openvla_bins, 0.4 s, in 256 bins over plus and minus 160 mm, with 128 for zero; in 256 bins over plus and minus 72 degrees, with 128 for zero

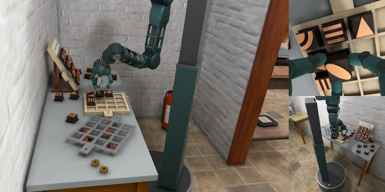R -234 -36 1395, -17 88 45, 83 37 -42, 38, tips 0 -27 152, 24 14 152, -24 14 152. Base. Camera 637, 9 -91 -41

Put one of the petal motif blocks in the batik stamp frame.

127 146 135 128 128 128 39 128 128 128 128 128 128 128 128 128 128 128 128
